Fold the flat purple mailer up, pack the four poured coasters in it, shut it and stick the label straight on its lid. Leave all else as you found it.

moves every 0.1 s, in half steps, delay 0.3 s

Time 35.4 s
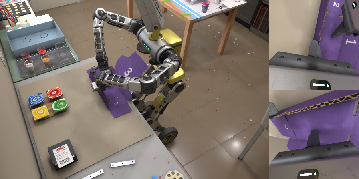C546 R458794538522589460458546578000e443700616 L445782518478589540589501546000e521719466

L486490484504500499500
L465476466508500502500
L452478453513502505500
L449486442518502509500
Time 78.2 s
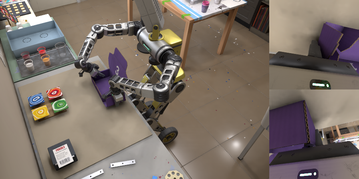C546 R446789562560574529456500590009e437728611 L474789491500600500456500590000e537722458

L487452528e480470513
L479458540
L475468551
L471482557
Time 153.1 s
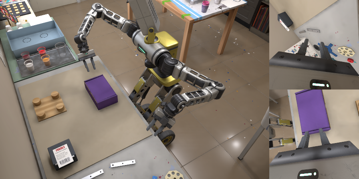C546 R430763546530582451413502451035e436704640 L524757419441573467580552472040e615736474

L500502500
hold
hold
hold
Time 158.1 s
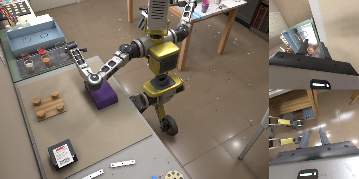C546 R515763674451582469450503586035e609704670 L391758578472577558486556418040e446735488

B436500501
B435500501
B436500500
B439500500
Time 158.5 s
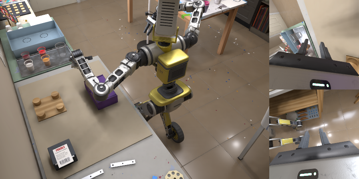C546 R525763656451582469450503586035e621704649 L401758559472577558486556418040e458735467

B444500501
B450500501
B457500501
B466500500
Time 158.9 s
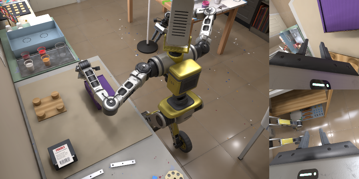C546 R539763631451582469450502586035e635704624 L416758534472577558486556418040e472735442

B477500500
B488500500
B496500503
B500500511
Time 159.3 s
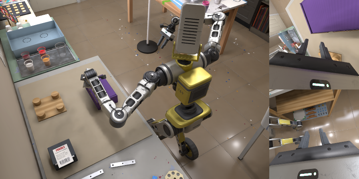C546 R551763611451582469449502586035e645704607 L428758514471577558487556419040e482735425

B501500522
B500500535
R498500500 L499500498 B499500546
B499500556
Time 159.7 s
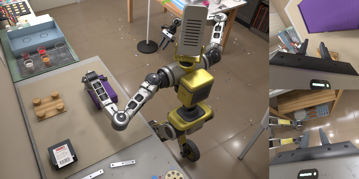C546 R551763608452582468448502586035e645704605 L429758509471577557488556418040e485735421

R498500500500498498500 L500500498 B500500563
B500500569
R500500498500500500500 L500500498 B500500573
R500500498 B500500574
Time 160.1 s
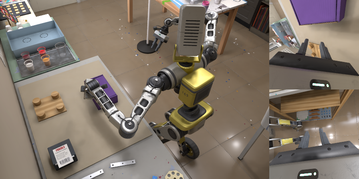C546 R536763603456582462437502578035e630704613 L429758488463577553499556417040e497735409

B500500573
B500500571
B500500566
B500500558
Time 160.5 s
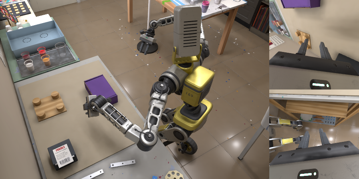C546 R514763590467582453421503561035e603704621 L436758454452577543517556419040e520735392

L500500502 B500500549
B500500539
R501500502 L500500502 B500500527
L500500502 B500500515
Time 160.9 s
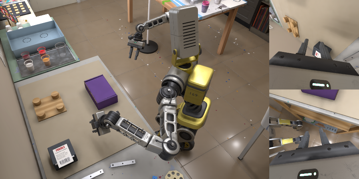C546 R499763576476582448411503546035e578704623 L446758428445577534532556424040e543735382

R501500502 L497500503
hold
hold
hold
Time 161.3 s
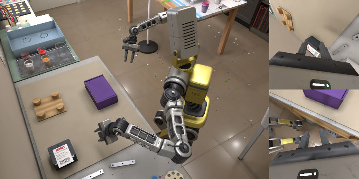C546 R491763567482582446407503536035e567704622 L455758414442577528540556428040e554735379

hold
R497500543500494500500 L476504473
R495498585500490500500 L451510448500498500500
R493498601500488500500 L441512442
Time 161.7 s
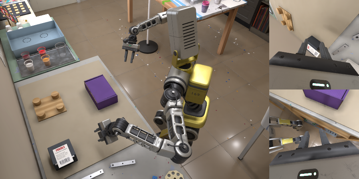C546 R491763567482582446407503536035e567704622 L455758414442577528540556428040e553735379

R495498600500488500500 L441510440
R495498600500488500500e491514502 L444512438500498500500
R493498599500488500500e483506496 L444512438
R494498597500488500500 L444510438500496502500
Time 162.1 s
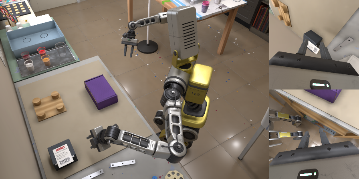C546 R490763585486582444404503529035e569708624 L444760404442577527541556428040e547734379

R494498597500488500500 L446510443
R494498596502488500500 L467506467
R493500591502488500500 L490502489
R495500559
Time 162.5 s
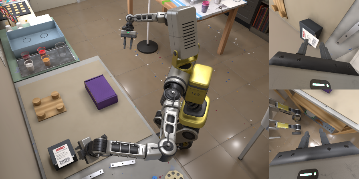C546 R489762605490582443402503521035e566711624 L433762392442577527542557429040e537732380

R497500520
L500500500
hold
hold
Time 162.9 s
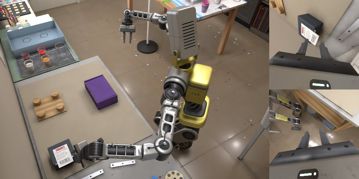C546 R488762623494581442401502513035e555715621 L429763387441576526542557429040e533732380

L469512490507500504500
L443526481513502507500
L442542485511502507500
L454548494507500504500
R502500500 L472540503503500503500
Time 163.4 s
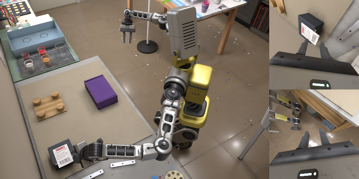C546 R488762623494582443401502513035e555715620 L427764387440575528541559430040e530731381

L487528511
L493522513
L492518516
L492502515
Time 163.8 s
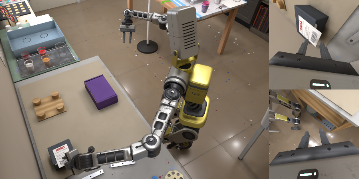C546 R488762623494582443401502513035e555715621 L416773385438571533538564434040e521730384

L493484513
L494478509
L496478507500500500485
L500480502
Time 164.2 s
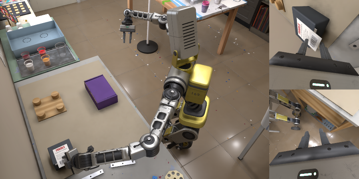C546 R488762623494582443401502513035e555715621 L415776388438571533538564434040e519731385

L502484499
L500490498
hold
hold
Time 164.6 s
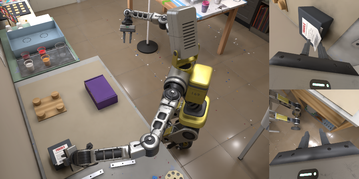C546 R488762623494582443401502513035e555715621 L414771389438571533538564434025e519730385

L500500500500500500491
hold
hold
hold
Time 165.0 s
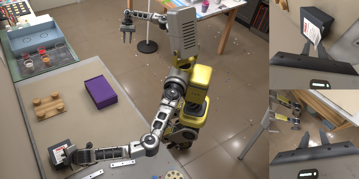C546 R488762623494582443401502513035e555715621 L414770389438571533538564434025e519730385

L500500498500500500484
L501502496
L501504496
L502506499
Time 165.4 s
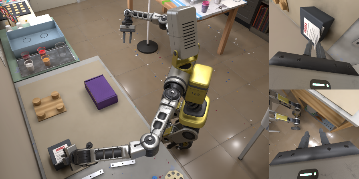C546 R488762623494582443401502513035e555715621 L414770389438571533538564433003e519730385

hold
hold
L500488502
L499474506
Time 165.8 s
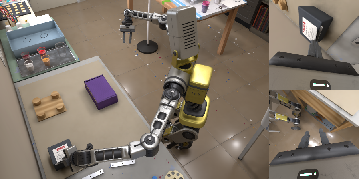C546 R488762623494582443401502513035e555715621 L414771388438571533538564433000e519730385

L495454511498500500500
L493444519499500498500
L495454542502504499500
L501472568506508500500
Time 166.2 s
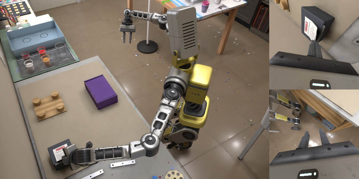C546 R488762623494582443401502513035e555715621 L414767389438571533538564433000e519730385

L511478594509512498500
L518474614511514499500
L527474622511516497500
L531474619509516496500
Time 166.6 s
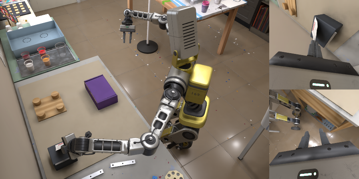C546 R488762623494582443401502513035e555715621 L414759398440571536537565433000e518729385

L538478619507516496500
L542480620507516496500
L542484618505516495500
L543488616501514494500
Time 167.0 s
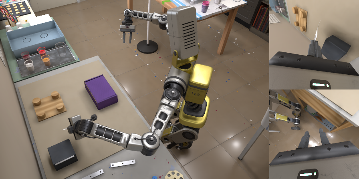C546 R488762623494582443401502513035e555715621 L419753424446569547531569434000e518729385

L543494616499512496500
Re500502500 L542498618499512498500e466484518
L538500617499510498500
L532500618498508500500
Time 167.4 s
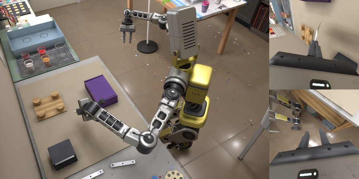C546 R488762623494582443401502513035e555715621 L430749454455570555525569433000e515728387

L527508620500508502500
L523508621501508504500
L521506621501508504500e440478559
L519504620502506507500e442474564
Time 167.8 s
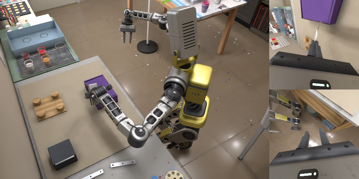C546 R488762623494582443401502513035e555715621 L437749477459571557522568430000e506725392

L519504620506506508500
L523506621509506506500
L525504622511506507500
L531502621513506507500e458494582
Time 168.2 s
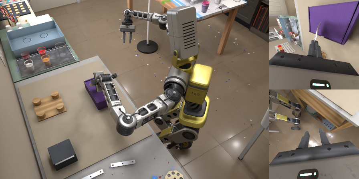C546 R488762623494582443401502513035e555715621 L442751507459569560514570430000e493720405

L538500619513508505500e464498584
L543498616513508505500e469506583
L549498614516510504500e474512584
L556498611517510504500e481518584
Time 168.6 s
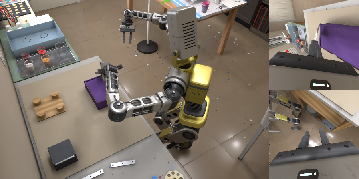C546 R488762623494582443401502513035e555715621 L449752534460562567507576435000e482718423

L564494607518510503500e486524585
L570492605518512501500e492526587
L576492600518512501500e498526582
L580492593516512500500
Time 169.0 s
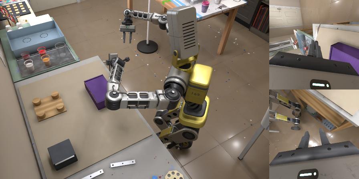C546 R488762623494582443401502513035e555715621 L461751560463552577500583444000e476721443

L572492574515510500500
L556492554513508499500
L532494529506506500500
hold
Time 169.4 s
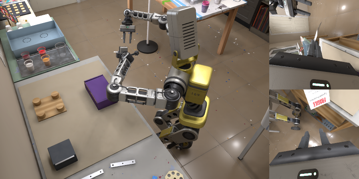C546 R488762623494582443401502513035e555716621 L478749581471542586496589455000e476727462

hold
hold
hold
hold
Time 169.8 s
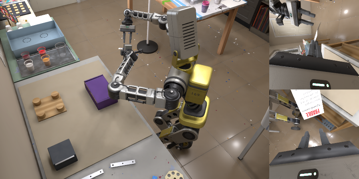C546 R488762623494582443401502513035e555716621 L483748587474538589495591459000e477730469

B500500507
B500500518
B500500531
R496500499500498500500 L499500498 B500500543
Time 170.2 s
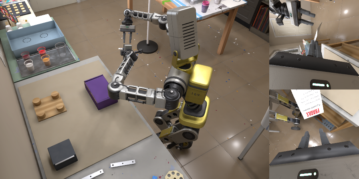C546 R488762623494582443401502513035e555716621 L483748587474538589495591459000e477730469

B500500553
R499500498 B500500562
L498500500 B500500568
B500500572
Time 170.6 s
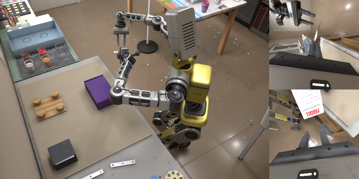C546 R475762612501582442400502502035e544716617 L474748575464538585499591459000e480730460

R498500500 B500500574
B500500574
R500500498 B500500571
B500500566
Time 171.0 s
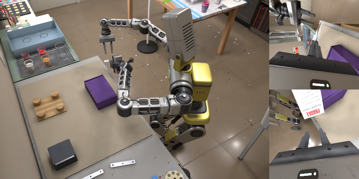C546 R456762590512582444401502483035e521716607 L462748554449538577507591459000e490730439

L502500500 B500500558
R500500502 B500500549
B500500539
R501500502 L500500502 B500500527
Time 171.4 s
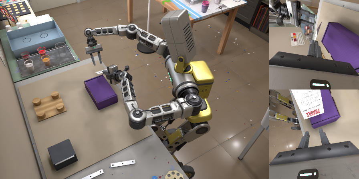C546 R439762560524582448408502462035e498716591 L453748526433538564515591462000e506730421

R501500502 B500500514
R501500504 L501500504
hold
hold
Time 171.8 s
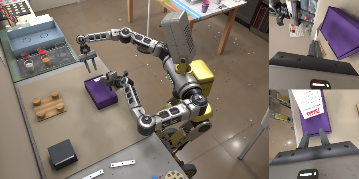C546 R433762542530582451413503451035e488716580 L451748510426538555520591464000e516730412

hold
R504514493 L497520505
R507526487 L495540511
R506520491 L496558507
